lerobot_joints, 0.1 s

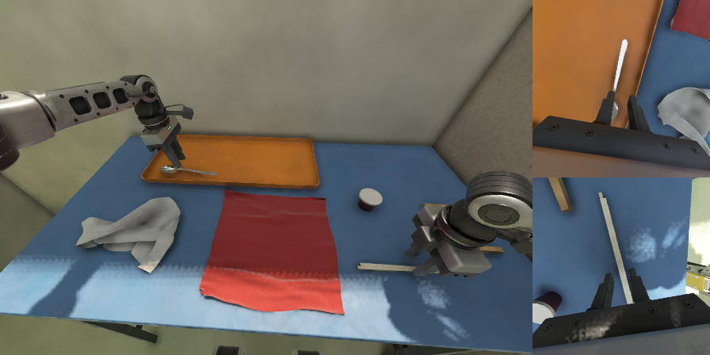R joints 92 79 -114 130 76 -74 -36, 305 -304 42, 0 0 -100, -100 2 0, 28. L joints 88 36 -100 54 -76 78 -75, 575 289 72, -2 -14 -99, -100 1 1, 24. Torso joints 389. Base. Camera 121 4 464, 70 3 -71, 4 -100 0
{"right_j1.pos": 92.2, "right_j2.pos": 79.1, "right_j3.pos": -113.6, "right_j4.pos": 130.2, "right_j5.pos": 76.0, "right_j6.pos": -73.6, "right_j7.pos": -36.0, "right_grip.pos": 25, "left_j1.pos": 87.6, "left_j2.pos": 36.3, "left_j3.pos": -100.0, "left_j4.pos": 53.6, "left_j5.pos": -76.4, "left_j6.pos": 78.1, "left_j7.pos": -75.4, "left_grip.pos": 22, "t1.pos": 389.0, "forward.pos": 0.0, "left.pos": 0.0, "turn_left.pos": 0.0}

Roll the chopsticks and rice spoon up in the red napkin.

{"right_j1.pos": 92.2, "right_j2.pos": 79.1, "right_j3.pos": -113.6, "right_j4.pos": 130.2, "right_j5.pos": 76.0, "right_j6.pos": -73.6, "right_j7.pos": -36.0, "right_grip.pos": 25, "left_j1.pos": 85.7, "left_j2.pos": 33.0, "left_j3.pos": -99.7, "left_j4.pos": 46.4, "left_j5.pos": -76.3, "left_j6.pos": 77.5, "left_j7.pos": -79.3, "left_grip.pos": 22, "t1.pos": 389.1, "forward.pos": -0.2, "left.pos": 0.0, "turn_left.pos": 0.0}
